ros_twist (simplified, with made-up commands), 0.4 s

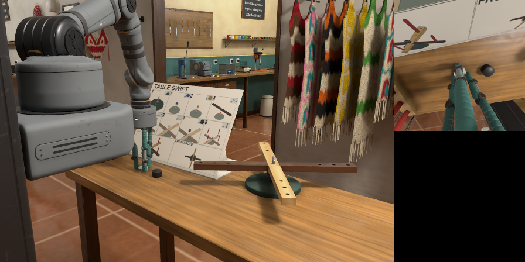R 459 324 17, 0 1 -100, 58 -82 -1, 31. Base. Camera -197 -560 400, 70 67 -24, 69 -72 -1

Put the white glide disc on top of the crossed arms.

twist: {linear: {x: 0.022, y: -0.078, z: 0.148}, angular: {x: -0.02, y: 0.01, z: 0.19}}
gripper: {position: 0.000}
cmd_vel: {linear: {x: 0.000, y: 0.000}, angular: {z: 0.000}}
